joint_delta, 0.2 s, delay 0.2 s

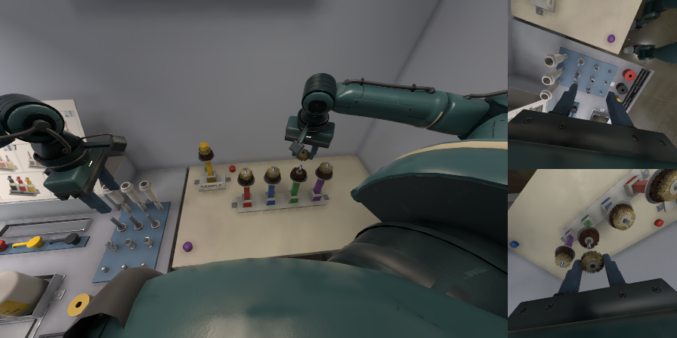R joints 58 82 -60 127 71 -92 93, 372 -380 249, 16 -19 -97, 76 65 0, 39. L joints 103 30 -108 93 -79 78 -49, 485 119 259, 0 0 -100, -94 34 0, 54. Torso joints 494. Base. Head -31 47. Camera 97 -41 622, 58 -35 -73, -52 -85 0

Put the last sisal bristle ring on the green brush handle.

R471505483501474536510487 B500500500
